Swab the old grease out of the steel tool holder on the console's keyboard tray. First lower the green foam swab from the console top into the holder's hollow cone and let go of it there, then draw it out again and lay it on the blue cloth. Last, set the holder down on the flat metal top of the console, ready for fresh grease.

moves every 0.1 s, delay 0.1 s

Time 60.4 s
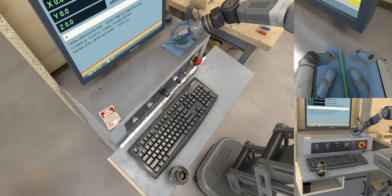C560 R531625397420560508549557566036t500478623i522500623m500527623r472500623e614570339

Rm500496500
hold
hold
R502498498r501500500
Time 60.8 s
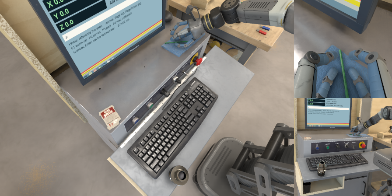C560 R531625397420560508549557566031t500478623i522500623m500523623r477500623e614570339

hold
R501498499
hold
hold
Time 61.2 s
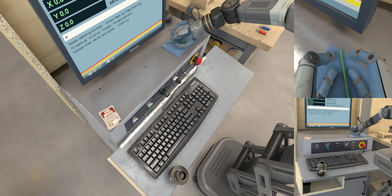C560 R531625397420560508549557566031t500478623i522500623m500523623r478500623e614569339

hold
hold
hold
hold
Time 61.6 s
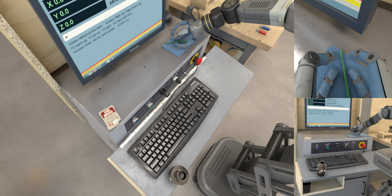C560 R531625397420560508549557566031t500478623i522500623m500523623r478500623e614569339

hold
hold
hold
hold
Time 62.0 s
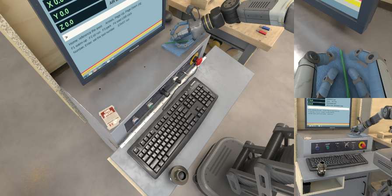C560 R531625397420560508549557566031t500478623i522500623m500523623r478500623e614569339

hold
hold
hold
hold
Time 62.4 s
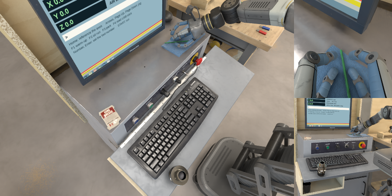C560 R531625397420560508549557566031t500478623i522500623m500523623r478500623e614569339

hold
hold
hold
hold
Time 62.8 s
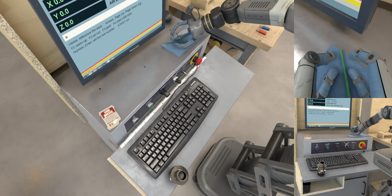C560 R531625397420560508549557566031t500478623i522500623m500523623r478500623e614569339

hold
hold
hold
hold
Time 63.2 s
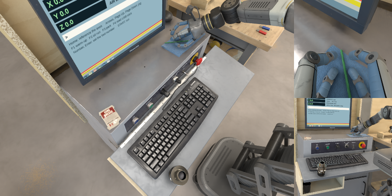C560 R531625397420560508549557566031t500478623i522500623m500523623r478500623e614569339

hold
hold
hold
hold
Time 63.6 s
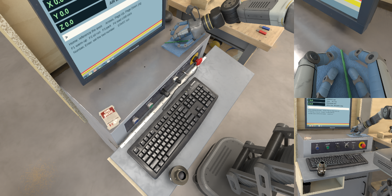C560 R531625397420560508549557566031t500478623i522500623m500523623r478500623e614569339

hold
hold
hold
hold
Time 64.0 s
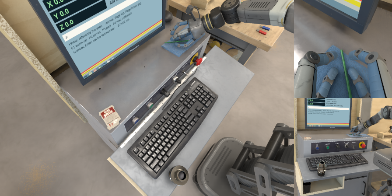C560 R531625397420560508549557566031t500478623i522500623m500523623r478500623e614569339

hold
hold
hold
hold
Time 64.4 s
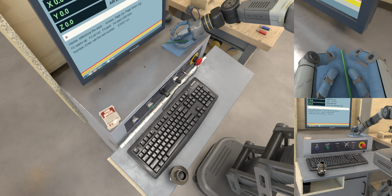C560 R531625397420560508549557566031t500478623i522500623m500523623r478500623e614569339

R503494499t500498500i502500500m500501500r499500500
R504488499
R506483496501498499500
R507480492503495497500t500494500i506500500m500506500r494500500
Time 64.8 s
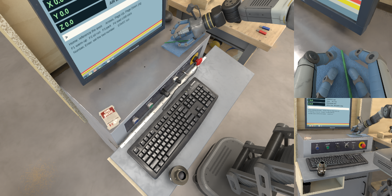C560 R532622396420560508549557566033t500476623i523500623m500523623r477500623e614564338

R507479486505491494500t500483500i517500500m500517500r482500500
R506481480507487491500t500472500i528500500m500529500r471500500
R504489473509483488500t500469500i532500500m500533500r467500500
R502497468510479487500
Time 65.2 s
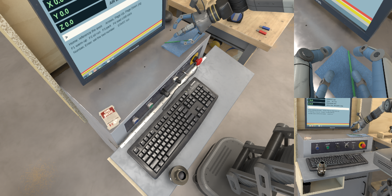C560 R534615391425566503545548575061t500462624i537500624m500536624r464500624e615556336

R500502464512477486500
R500504463513476486500
R500504463512475487500
R500504463512475487500
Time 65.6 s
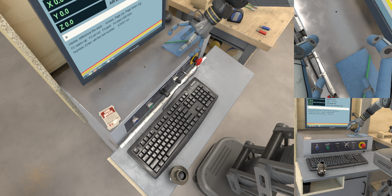C560 R534616376441580493524526594106t500440624i559500623m500560623r440500624e611550330

R500505463513475488500i501500500
R500505463513474489500
R500505464512474489500
R500505464512474489500
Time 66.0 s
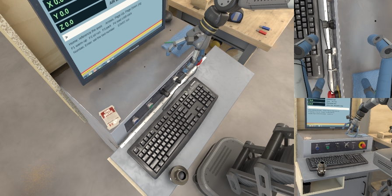C560 R534619358462592490484504599107t500440623i561500623m500561623r440500623e605545321

R500504464512474490500
R500505464512474491500
R500505464512473492500
R500505464512473492500
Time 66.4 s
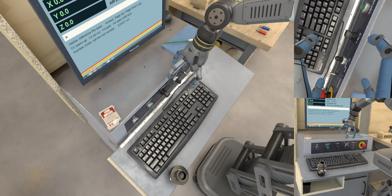C560 R534622345477597495451493587107t500440623i561500623m500561623r439500623e602542314

R500505465512473492500
R500504465512473493500
R501504465512473493500
R501505465512473493500
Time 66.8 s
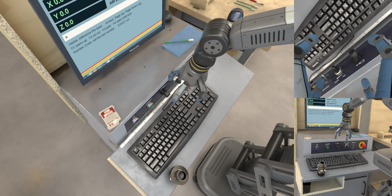C560 R534625328489599508417487553107t500440623i561500623m500561623r439500623e598539301

R501505465511473493500
R501505465511472493500
R501505465511472494500
R501505465511472495500
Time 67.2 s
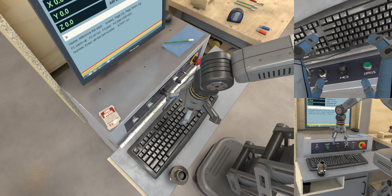C560 R533627315493598520402490518107t500440623i561500623m500561623r439500623e597538293

R502505466511472495500
R502504466511473495500
R501504466512473495500
R501505466512472495500
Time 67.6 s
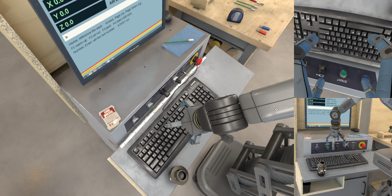C560 R533629300490594533403498475107t500440623i561500623m500561623r439500623e596537282

R502506466511472495500
R502506467511472495500
R502507468511472496500
R502509468511472496500
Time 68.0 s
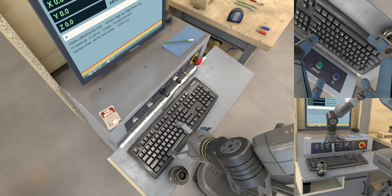C560 R533633284479588543426515434107t500440623i561500623m500561623r439500623e597539269

R502511469511472496500
R502513470511472496500
R503515472511473497500
R502514474510474498500
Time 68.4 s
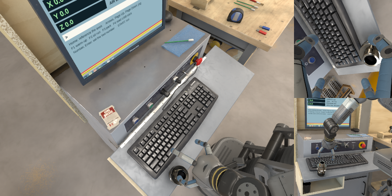C560 R533638271465582546460531414107t500440623i561500623m500561623r439500623e598542260

R502512478509477498500
R502510482507481498500
R502507488505487499500
R502503493503493499500
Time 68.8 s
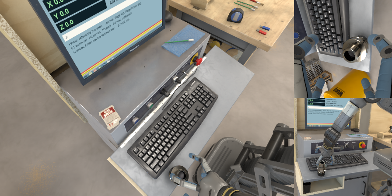C560 R533643262454578543488543410107t500440623i561500623m500561623r439500623e598545256

R501501497501497500500
hold
hold
hold
